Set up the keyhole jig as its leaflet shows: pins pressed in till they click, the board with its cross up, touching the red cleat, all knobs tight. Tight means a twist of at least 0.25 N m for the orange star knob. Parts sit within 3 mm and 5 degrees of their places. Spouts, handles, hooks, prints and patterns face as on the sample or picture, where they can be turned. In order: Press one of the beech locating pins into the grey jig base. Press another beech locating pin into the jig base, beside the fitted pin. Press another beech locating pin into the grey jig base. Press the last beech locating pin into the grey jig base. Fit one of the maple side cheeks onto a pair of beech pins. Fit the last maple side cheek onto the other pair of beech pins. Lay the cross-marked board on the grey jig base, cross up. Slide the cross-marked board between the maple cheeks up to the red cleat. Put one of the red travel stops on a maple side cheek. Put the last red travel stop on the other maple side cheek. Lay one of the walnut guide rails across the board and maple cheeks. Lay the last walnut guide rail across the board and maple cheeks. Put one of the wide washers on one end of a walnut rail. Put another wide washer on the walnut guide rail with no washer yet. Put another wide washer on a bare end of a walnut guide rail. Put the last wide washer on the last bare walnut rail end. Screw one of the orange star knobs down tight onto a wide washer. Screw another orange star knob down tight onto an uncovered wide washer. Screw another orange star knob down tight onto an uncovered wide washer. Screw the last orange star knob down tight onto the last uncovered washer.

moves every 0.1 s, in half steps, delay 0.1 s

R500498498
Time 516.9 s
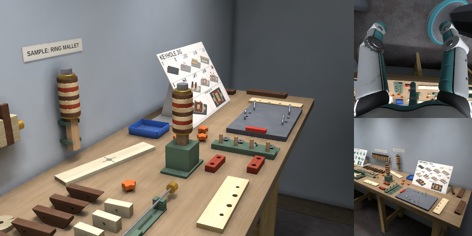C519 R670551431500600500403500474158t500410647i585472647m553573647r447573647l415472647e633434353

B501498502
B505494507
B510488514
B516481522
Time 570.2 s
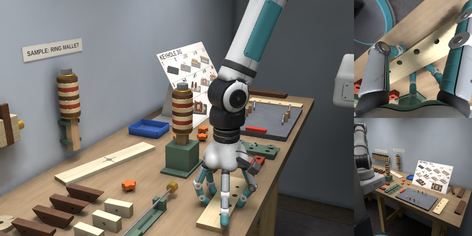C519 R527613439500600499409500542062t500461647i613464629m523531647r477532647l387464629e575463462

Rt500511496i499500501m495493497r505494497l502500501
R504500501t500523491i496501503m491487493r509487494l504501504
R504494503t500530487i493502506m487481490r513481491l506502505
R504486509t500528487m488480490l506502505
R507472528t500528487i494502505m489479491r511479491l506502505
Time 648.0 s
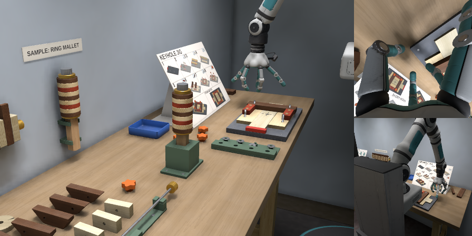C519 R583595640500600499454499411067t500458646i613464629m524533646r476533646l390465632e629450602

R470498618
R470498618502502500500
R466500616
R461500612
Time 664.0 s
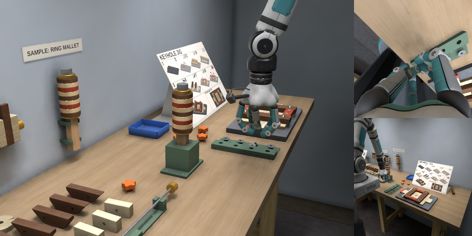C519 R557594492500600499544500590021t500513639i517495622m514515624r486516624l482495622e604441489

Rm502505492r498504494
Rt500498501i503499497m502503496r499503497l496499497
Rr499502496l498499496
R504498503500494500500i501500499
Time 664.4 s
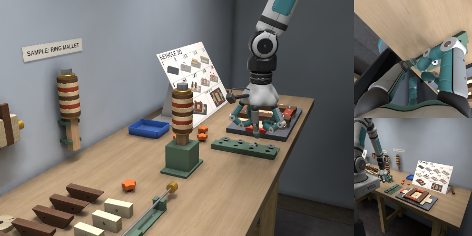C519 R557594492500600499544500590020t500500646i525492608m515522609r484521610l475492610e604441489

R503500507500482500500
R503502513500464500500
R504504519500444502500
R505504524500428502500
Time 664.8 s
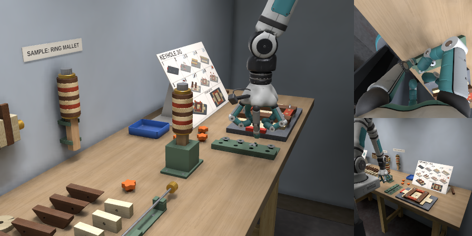C519 R557594494501600500526500596021t500500647i526492608m516522609r484522608l474492608e603441491

R507504528500418500500
R505506527500412500500
R504506529500410500500
R504506529500410500500
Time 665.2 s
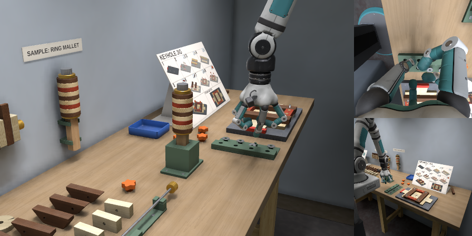C519 R558596500500600499466501594021t500500647i526492608m516522609r484522608l474492608e602442494

R504506529500410500500
R505506527500410502500
R507506528500410502500
R507506528500408500500
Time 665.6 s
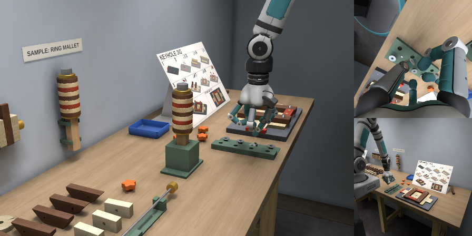C519 R558597505500600499420501560021t500500647i526492608m516522609r484522608l474492608e601443496

R504506529500408500500
R504506529500410500500
R506506530502410500500
R507504528502412502500
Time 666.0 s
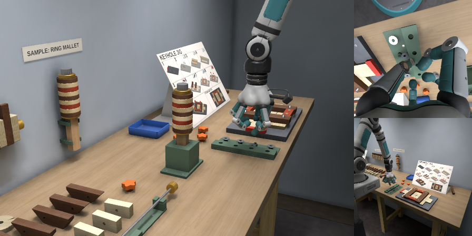C519 R559599512501600499401501488021t500500647i526492608m516522609r484522608l474492608e600444501

R505506527500414500500
R505508524500424500500
R504510519500440500500
R504510511500462500500
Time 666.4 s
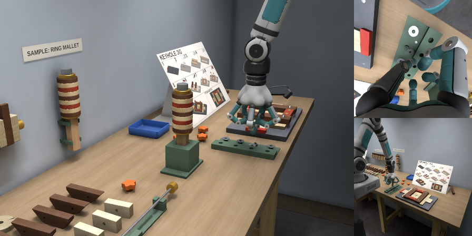C519 R559601517500600500424500435021t500500647i526492608m516522609r484522608l474492608e599446504

R503510507500480500500
R504510503
R502506500
R502502500
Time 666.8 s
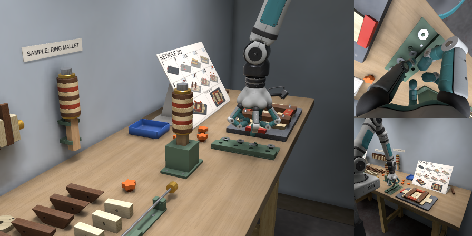C519 R560604518501600500434500425021t500500647i526492608m516522609r484522608l474492608e597447505

hold
hold
R502508500
R502520500
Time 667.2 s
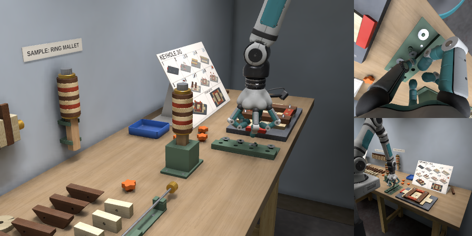C519 R560604518501600500433500425021t500500647i526492608m516522609r484522608l474492608e597448505

R502530500
R502532500
R504526501
R502516502
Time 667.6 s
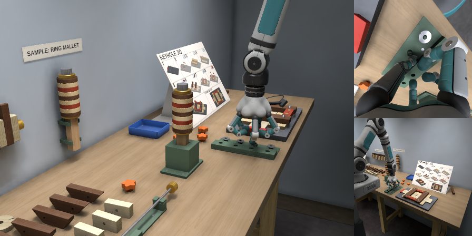C519 R559611518501600500433500425021t500500646i526492608m516522609r484522608l474492608e592452507

R497510504
R493508505
R486508507
R482510511t500495503
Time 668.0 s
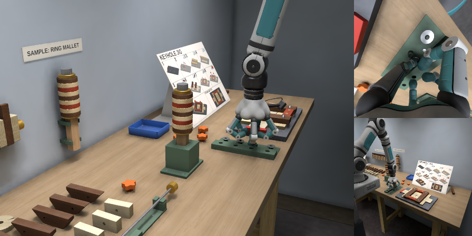C519 R558612519501600500433500425023t500503645i526492608m516522609r484522608l474492608e591453507

R488506510
R493504507
R497504504t500493504
Rt500492504
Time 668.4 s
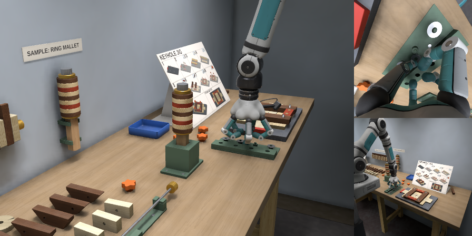C519 R555613521501600500433500425024t500504644i526492608m516522609r484522608l474492608e590455508

Rt500491505
Rt500490505
hold
R504498501t500489506
R504492501
R509492498t500491505
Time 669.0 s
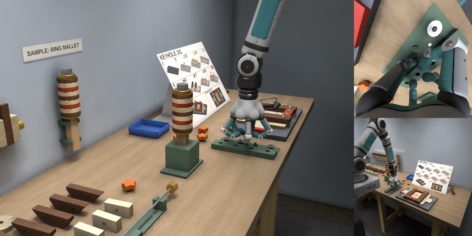C519 R555612521500600500433500425022t500498648i526492608m516522609r484522608l474492608e590454508

R514494493
R514502493t500496502
R509508496t500499500
R506510501t500499500
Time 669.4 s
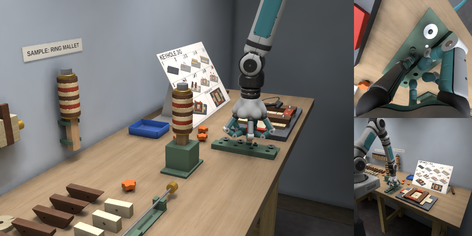C519 R557611520500600500433500426024t500496649i526492608m516522609r484522608l474492608e591454507

R507512507500500500500t500499500
R505508515t500498501
R506506522
R507504524
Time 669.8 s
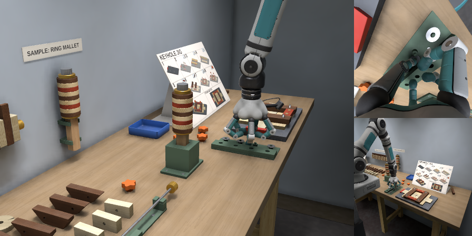C519 R557612521500600500433500426022t500501645i526492608m516522609r484522608l474492608e590454508

R512504523
R516504522t500493504
R519504518t500492505
R521504518t500491505
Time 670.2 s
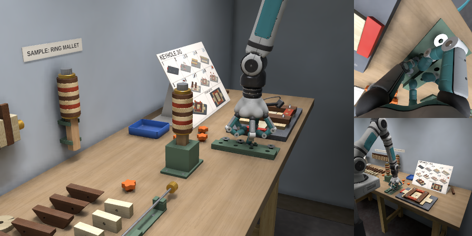C519 R560613526500600500433500425023t500503645i526492608m516522609r484522608l474492608e592454512

R521504518t500490505
R521506517t500491504
R521506517t500493503
R521506517
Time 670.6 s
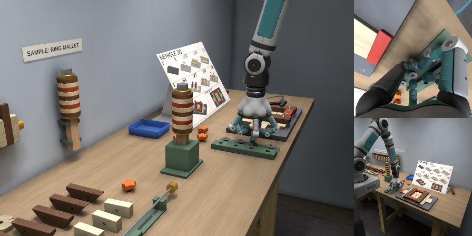C519 R563613530500600500433500426022t500498647i526492608m516522609r484522608l474492608e593455515

R519504518t500499501
R518502514t500498501
R513502509t500497502
R509500506
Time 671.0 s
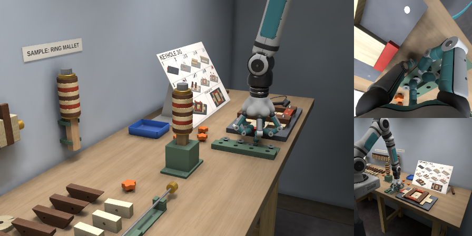C519 R566614532500600500433500426022t500501645i526492608m516522609r484522608l474492608e594455517

hold
Rt500495503
Rt500495503
Rt500494503
R502492500
R500484498t500494504
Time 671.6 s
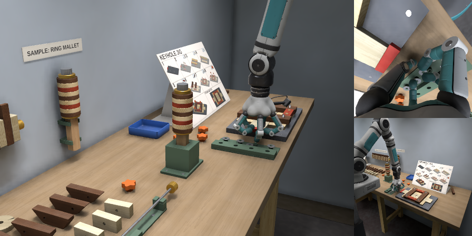C519 R567614533500600500433500426021t500501646i526492608m516522609r484522608l474492608e595454517

R490478488t500498501
R480480476t500503498
R472486466
R471496463t500503499
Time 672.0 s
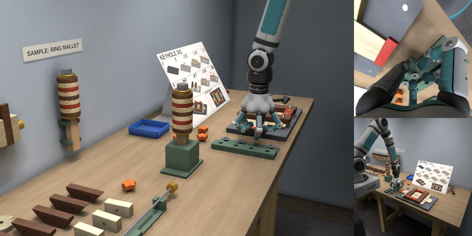C519 R564610529500600500433500426022t500498647i526492608m516522609r484522608l474492608e595452512

R477506473
R489514485
R497514495t500500499
R502512500
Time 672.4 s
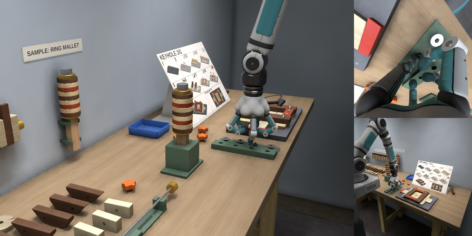C519 R559612524501600500433501426021t500500647i526492608m516522609r484522608l474492608e592454510

R505506507t500499500
R506504511
R507502518
R508502520t500495503
